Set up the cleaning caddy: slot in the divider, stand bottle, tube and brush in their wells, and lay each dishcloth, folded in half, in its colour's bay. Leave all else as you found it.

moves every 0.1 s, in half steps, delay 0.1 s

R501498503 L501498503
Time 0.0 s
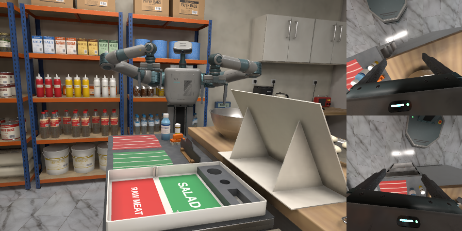C511 R462533639500600500600500503128e384487667 L563550610500600500600500503128e636495653

L501484503
L501462503
L501430503
L501404503
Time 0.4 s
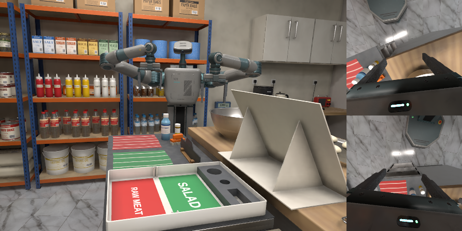C511 R462533639500600500600500503128e384487667 L563547610500600500600500503128e635494653

L501388503e480426513
L501380503e476412518
L501378503e473400526
L501380503e471408526
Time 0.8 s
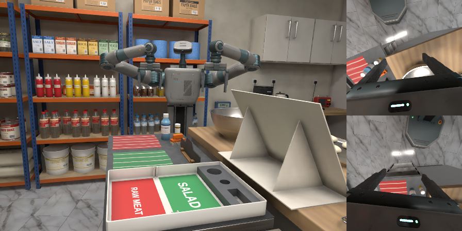C511 R462533639500600500600500503128e384487667 L563529610500600500600500503128e633483655

L501396503e470420523
L501418503e473432523
L502446501e481450518
L502470501
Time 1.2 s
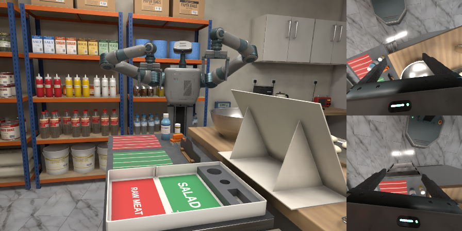C511 R462533639500600500600500503128e384487667 L563512610500600500600500503128e629469659

hold
hold
hold
hold
hold
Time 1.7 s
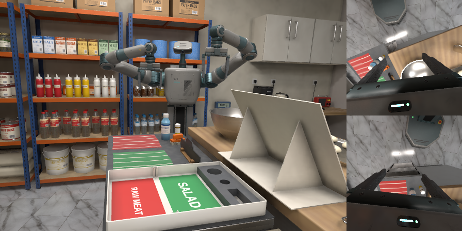C511 R462533639500600500600500503128e384487667 L563510610500600500600500503128e627465661

L501498506
hold
hold
L502498504
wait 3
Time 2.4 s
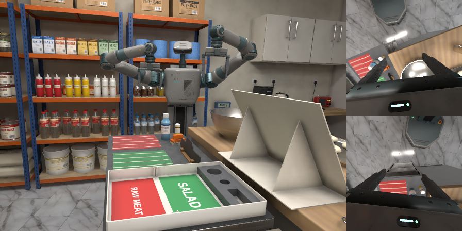C511 R462533639500600500600500503128e384487667 L563510611500600500600500503128e628465661

L501498503
B500497501
B500493504
B501488506
B501484509
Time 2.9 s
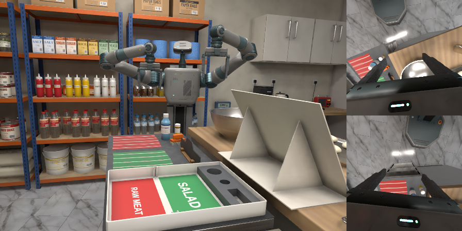C511 R461533639500600500600500503128e384487666 L563510611500600500600500503128e627465662

B502479511
B502474514
B502470515
B502466518
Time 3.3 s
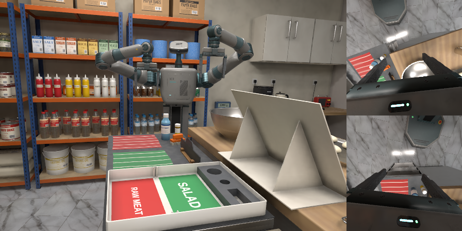C511 R456533636500600500600500507128e378487661 L558510611500600500600500507128e622465664

B503462520
B504457523
B504454524
B505450526
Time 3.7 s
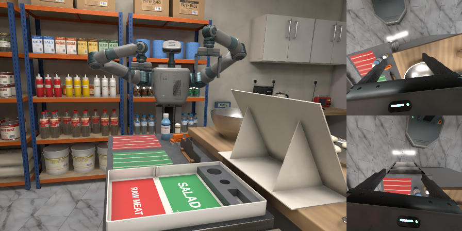C511 R447533630500600500599500513128e368487652 L551510612500600500599500513128e611465668

B505446528
B505443531
B505440532
B506437533
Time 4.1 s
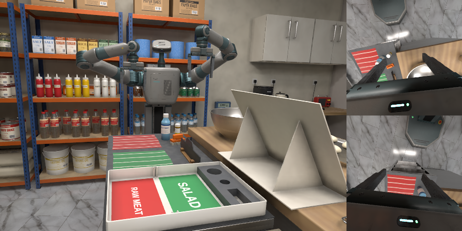C511 R435533622500600500598500521128e356487637 L540510612500600500598500521128e596465673

B506434534
B506432536
B507429537
B507427539
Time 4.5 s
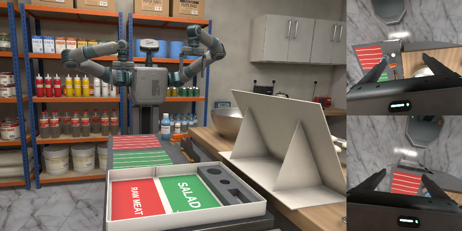C511 R421533610500600500595500531128e341487618 L527510611500600500595500531128e577465678

B507426539
B507425540
B508423540
B508422541
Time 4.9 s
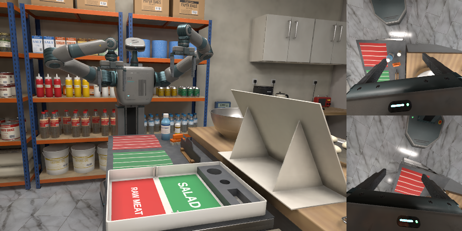C511 R408533596500600500591500541128e328487594 L512510609500600500591500542128e555465680

B508421542
B508421542
B508421542
B508422541
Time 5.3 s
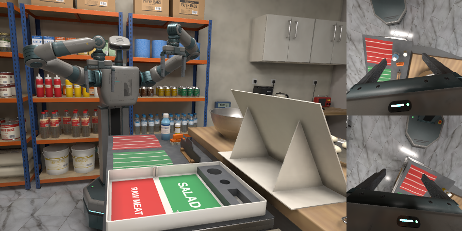C511 R395533578500600500585500552128e316487567 L498510604500600500585500552128e531465681

B508423541
B508423540
B507424540
B507425540
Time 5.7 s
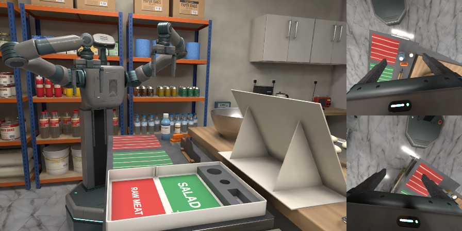C511 R386533560500600500579500562128e308487540 L484510598500600500579500562128e508465678

B507427539
B507429537
B507432536
B507434535
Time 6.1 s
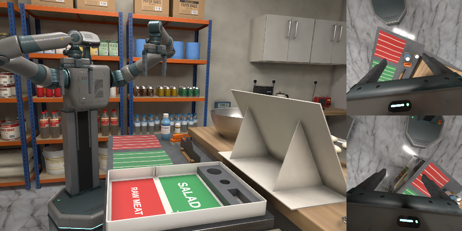C511 R378533542500600500571500570128e303487513 L472510591500600500571500570128e487465673

B506436534
B505439532
B505442531
B505446529
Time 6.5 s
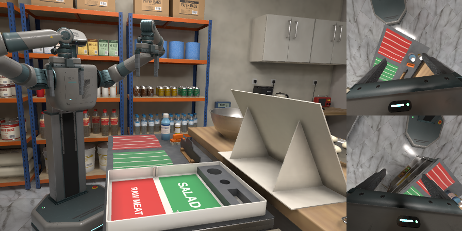C511 R373534526500600500564500577128e302487489 L462510583500600500564500577128e469465666

B504449527
B504453524
B504457523
B503461521
